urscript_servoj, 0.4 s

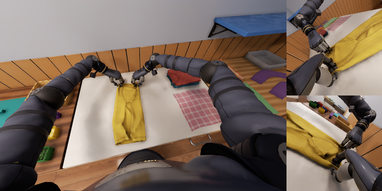R joints 80 27 -96 64 125 -55 -60, 601 -73 814, -8 6 -99, 13 99 5, 2, tips 16 43 120, 23 60 124, 6 60 122, -10 40 62, -21 40 56. L joints 74 14 -78 38 116 -77 -81, 628 69 815, -8 -6 -100, 13 99 -7, 2, tips 16 -43 121, 23 -60 124, 6 -59 123, -10 -40 59, -21 -40 53. Torso joints 631. Base. Head -11 53. Camera 121 -14 1334, 59 -12 -80, -20 -98 0
servoj([1.3947, 0.4738, -1.6835, 1.1111, 2.1812, -0.9593, -1.0516]) # right
rq_move(250) # right
set_thumb([0.016, 0.043, 0.120]) # right
set_index([0.023, 0.060, 0.124]) # right
set_middle([0.006, 0.060, 0.122]) # right
set_ring([-0.010, 0.040, 0.062]) # right
set_little([-0.021, 0.040, 0.056]) # right
servoj([1.2902, 0.2489, -1.3663, 0.6686, 2.0261, -1.3454, -1.4104]) # left
rq_move(250) # left
set_thumb([0.016, -0.043, 0.121]) # left
set_index([0.023, -0.060, 0.124]) # left
set_middle([0.006, -0.059, 0.123]) # left
set_ring([-0.010, -0.040, 0.059]) # left
set_little([-0.021, -0.040, 0.053]) # left
set_torso([0.631])
set_base([0.000, 0.000, 0.0000])
set_head([-0.1990, 0.9306])

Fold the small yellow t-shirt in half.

servoj([1.3892, 0.4742, -1.6835, 1.1015, 2.1795, -0.9651, -1.0588]) # right
rq_move(255) # right
set_thumb([0.017, 0.052, 0.118]) # right
set_index([0.022, 0.053, 0.122]) # right
set_middle([0.006, 0.054, 0.122]) # right
set_ring([-0.010, 0.041, 0.058]) # right
set_little([-0.021, 0.041, 0.054]) # right
servoj([1.2875, 0.2453, -1.3654, 0.6513, 2.0240, -1.3511, -1.4224]) # left
rq_move(255) # left
set_thumb([0.017, -0.053, 0.118]) # left
set_index([0.022, -0.052, 0.122]) # left
set_middle([0.006, -0.052, 0.121]) # left
set_ring([-0.011, -0.042, 0.056]) # left
set_little([-0.021, -0.041, 0.051]) # left
